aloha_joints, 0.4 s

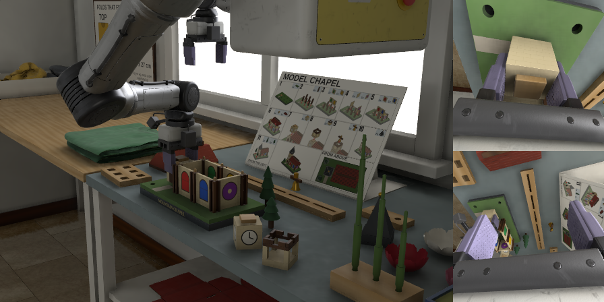R joints 68 26 -59 72 64 -103 38, 640 -200 309, 0 0 -100, 0 -100 0, 94. L joints 49 12 -79 81 50 -85 66, 470 -3 75, 0 1 -100, -2 -100 -1, 50. Torso joints 463. Base. Camera -630 703 459, 77 -59 -26, -61 -79 1
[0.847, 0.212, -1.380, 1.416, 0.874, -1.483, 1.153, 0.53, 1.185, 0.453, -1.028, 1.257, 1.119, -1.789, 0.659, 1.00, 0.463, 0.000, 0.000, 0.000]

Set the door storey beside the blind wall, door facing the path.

[0.839, 0.207, -1.383, 1.398, 0.866, -1.468, 1.145, 0.42, 1.185, 0.453, -1.028, 1.257, 1.119, -1.789, 0.658, 1.00, 0.463, 0.000, 0.000, 0.000]
